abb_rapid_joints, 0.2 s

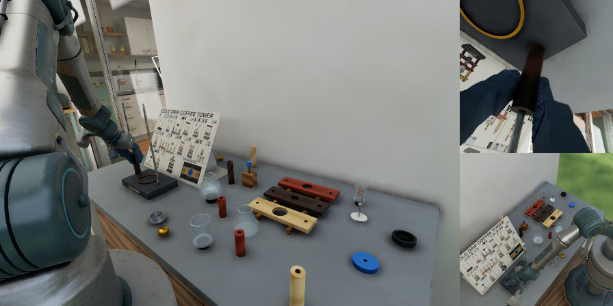R joints -52 42 96 -60 20 85, 523 509 100, 53 20 -82, -35 94 0, 21. Torso joints 84. Base. Camera -23 -320 423, 79 51 -34, 52 -85 -7
MoveAbsJ [-51.9,42.5,96.3,-60.3,19.9,85.2], vmax, fine, tool0;
g_MoveTo 21.2;
Set_torso [83.6];
Set_base [0.0,0.0,0.0];

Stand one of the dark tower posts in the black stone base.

MoveAbsJ [-52.0,43.0,96.3,-61.2,19.6,86.4], vmax, fine, tool0;
g_MoveTo 14.4;
Set_base [0.0,0.2,0.0];
